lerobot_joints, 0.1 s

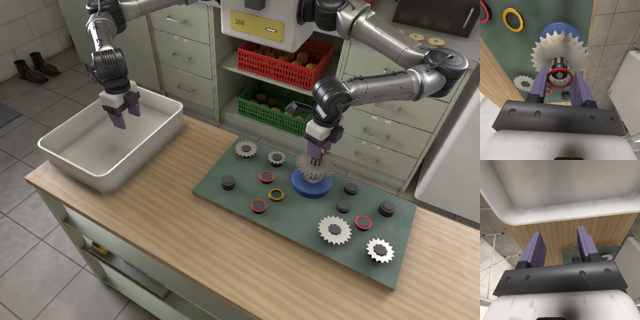R joints 84 29 -84 82 84 -92 -41, 602 -151 191, 0 0 -100, -100 -6 0, 55. L joints 62 73 -65 120 82 -92 -61, 416 376 166, 0 0 -100, -96 27 0, 40. Torso joints 332. Base. Camera 1103 520 813, -60 -35 -72, -50 87 0
{"right_j1.pos": 84.0, "right_j2.pos": 29.3, "right_j3.pos": -83.9, "right_j4.pos": 82.5, "right_j5.pos": 84.3, "right_j6.pos": -92.5, "right_j7.pos": -40.7, "right_grip.pos": 59, "left_j1.pos": 61.8, "left_j2.pos": 73.4, "left_j3.pos": -65.4, "left_j4.pos": 120.3, "left_j5.pos": 82.2, "left_j6.pos": -91.7, "left_j7.pos": -60.6, "left_grip.pos": 43, "t1.pos": 331.9, "forward.pos": 0.0, "left.pos": 0.0, "turn_left.pos": 0.0}

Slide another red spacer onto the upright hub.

{"right_j1.pos": 84.0, "right_j2.pos": 29.3, "right_j3.pos": -83.9, "right_j4.pos": 82.5, "right_j5.pos": 84.3, "right_j6.pos": -92.5, "right_j7.pos": -40.7, "right_grip.pos": 59, "left_j1.pos": 62.2, "left_j2.pos": 73.5, "left_j3.pos": -66.3, "left_j4.pos": 120.2, "left_j5.pos": 82.0, "left_j6.pos": -91.1, "left_j7.pos": -60.6, "left_grip.pos": 31, "t1.pos": 332.0, "forward.pos": 0.1, "left.pos": 0.0, "turn_left.pos": 0.0}
